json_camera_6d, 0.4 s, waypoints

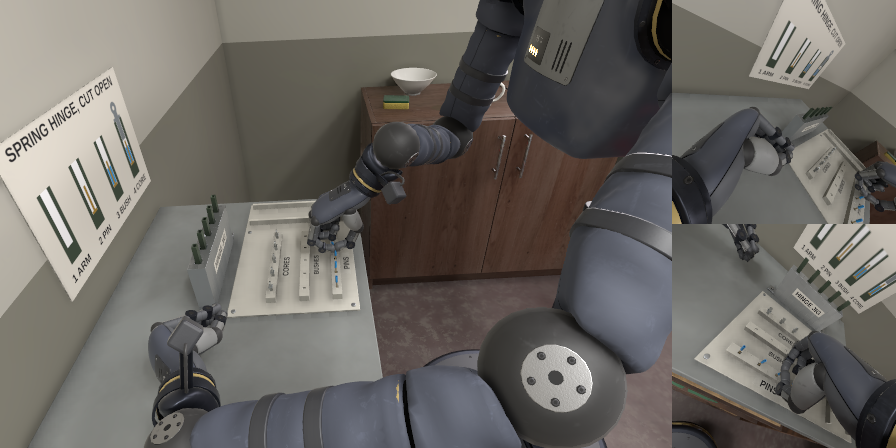R -4 51 746, 3 82 57, -100 5 -3, 0, tips 17 40 104, 20 51 106, 6 43 72, -10 40 64, -21 39 58. L -169 126 576, 32 -24 92, 94 17 -29, 0, tips 14 -39 123, 22 -48 125, 4 -49 125, -12 -51 122, -28 -53 110. Base. Camera 499, -3 -81 -58
{"right": {"position": [-0.004, 0.051, 0.746], "rotation": [0.050, 0.569, -0.821, -0.998, 0.050, -0.026], "gripper": 0.000, "thumb": [0.017, 0.040, 0.104], "index": [0.020, 0.051, 0.106], "middle": [0.006, 0.043, 0.072], "ring": [-0.010, 0.040, 0.064], "little": [-0.021, 0.039, 0.058]}, "left": {"position": [-0.169, 0.126, 0.576], "rotation": [0.084, -0.955, -0.283, 0.943, 0.168, -0.287], "gripper": 0.000, "thumb": [0.014, -0.039, 0.123], "index": [0.022, -0.048, 0.125], "middle": [0.004, -0.049, 0.125], "ring": [-0.012, -0.051, 0.122], "little": [-0.028, -0.053, 0.110]}, "base": [0.000, 0.000, 0.000]}

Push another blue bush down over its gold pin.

{"right": {"position": [-0.002, 0.061, 0.756], "rotation": [0.051, 0.575, -0.816, -0.998, 0.060, -0.020], "gripper": 0.000, "thumb": [0.017, 0.040, 0.106], "index": [0.020, 0.051, 0.107], "middle": [0.006, 0.043, 0.072], "ring": [-0.010, 0.040, 0.064], "little": [-0.021, 0.039, 0.059]}, "left": {"position": [-0.170, 0.127, 0.576], "rotation": [0.083, -0.956, -0.283, 0.943, 0.167, -0.288], "gripper": 0.000, "thumb": [0.014, -0.042, 0.123], "index": [0.022, -0.051, 0.125], "middle": [0.004, -0.049, 0.124], "ring": [-0.012, -0.051, 0.122], "little": [-0.027, -0.054, 0.110]}, "base": [0.000, 0.000, 0.000]}
